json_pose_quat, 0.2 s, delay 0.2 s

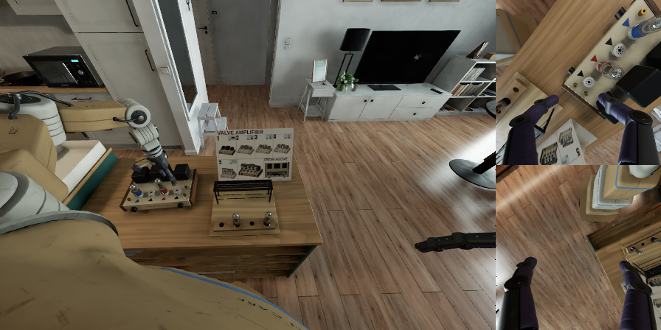R 318 -257 1278, 0 0 -100, 0 100 0, 126, tips 0 -74 146, 0 74 147. L 316 555 1034, 0 0 -100, 21 98 0, 62, tips 0 39 146, 0 -39 146. Base. Head 29 46. Camera 85 41 1583, 61 33 -72, 48 -88 0
{"right": {"position": [0.318, -0.257, 1.278], "rotation": [0.002, -0.001, -1.000, 0.000], "gripper": 0.126, "thumb": [0.000, -0.074, 0.146], "index": [0.000, 0.074, 0.147]}, "left": {"position": [0.316, 0.555, 1.034], "rotation": [0.001, 0.106, 0.994, 0.002], "gripper": 0.062, "thumb": [0.000, 0.039, 0.146], "index": [0.000, -0.039, 0.146]}, "base": [0.000, 0.000, 0.000], "head": [0.499, 0.801]}

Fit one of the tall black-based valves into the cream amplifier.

{"left": {"position": [0.330, 0.441, 1.025], "rotation": [0.002, 0.173, 0.985, -0.002], "thumb": [0.000, 0.040, 0.146]}}
